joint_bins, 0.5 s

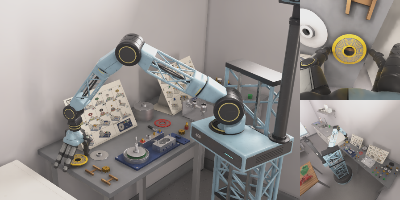R joints 40 57 -8 88 12 36 -79, 578 -533 23, 0 0 -100, 91 42 0, 119, tips 0 -73 176, 30 123 159, 0 70 179, -30 123 158. Torso joints 611. Base. Camera 1288 1243 1209, -50 -76 -41, -84 54 1

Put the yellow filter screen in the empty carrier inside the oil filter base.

128 128 128 128 128 128 128 180 128 134 128 128 128 128 128 123 128 128 128 128 128 128 128 128
